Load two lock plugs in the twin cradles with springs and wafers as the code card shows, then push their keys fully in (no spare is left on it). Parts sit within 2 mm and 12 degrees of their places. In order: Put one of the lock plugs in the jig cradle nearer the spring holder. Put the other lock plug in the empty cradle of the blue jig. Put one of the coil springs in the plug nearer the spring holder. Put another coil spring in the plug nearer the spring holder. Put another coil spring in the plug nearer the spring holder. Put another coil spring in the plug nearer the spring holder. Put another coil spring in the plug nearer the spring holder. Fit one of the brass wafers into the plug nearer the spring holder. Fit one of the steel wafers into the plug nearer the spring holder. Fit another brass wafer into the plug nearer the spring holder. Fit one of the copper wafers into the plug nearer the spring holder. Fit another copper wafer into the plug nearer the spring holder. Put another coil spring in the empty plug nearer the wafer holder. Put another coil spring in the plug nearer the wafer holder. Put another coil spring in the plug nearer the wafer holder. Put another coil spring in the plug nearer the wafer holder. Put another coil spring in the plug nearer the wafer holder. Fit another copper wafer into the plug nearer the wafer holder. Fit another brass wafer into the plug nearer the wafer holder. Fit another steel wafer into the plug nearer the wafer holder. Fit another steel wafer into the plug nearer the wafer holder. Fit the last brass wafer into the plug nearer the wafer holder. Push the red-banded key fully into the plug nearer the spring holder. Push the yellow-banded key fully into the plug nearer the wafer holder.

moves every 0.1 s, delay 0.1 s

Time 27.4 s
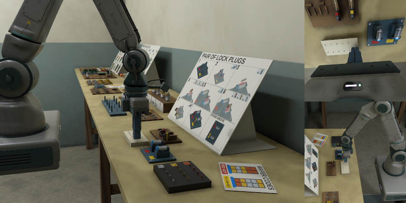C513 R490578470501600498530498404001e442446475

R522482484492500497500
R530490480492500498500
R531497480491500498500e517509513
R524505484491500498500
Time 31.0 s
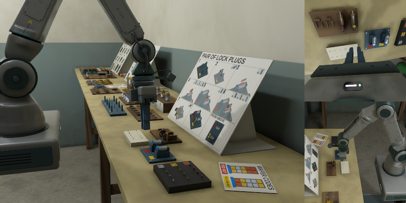C513 R496575475504599488529487405011e442447484

R499516502509500503500
R500510502508500502500
R500504502506500501500
R500502501
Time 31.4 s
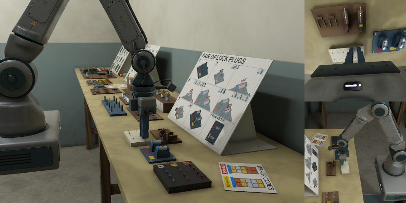C513 R496581476500600498530498405011e447449480

hold
hold
hold
R500499500500500500488
hold
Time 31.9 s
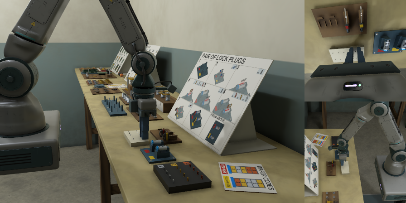C513 R496582476500600500530500404011e447449478

R500500500
hold
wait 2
R500500500500500500511
hold
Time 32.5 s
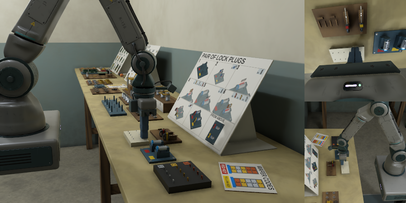C513 R496581477500600500530500404010e447449478

hold
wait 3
R500501500
hold
hold
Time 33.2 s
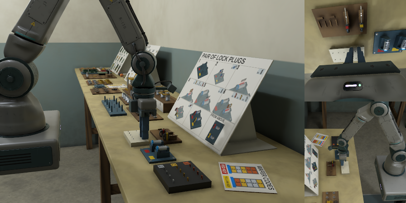C513 R496582477500600500530500404012e448449478

hold
hold
R500500500500500500488
hold
hold
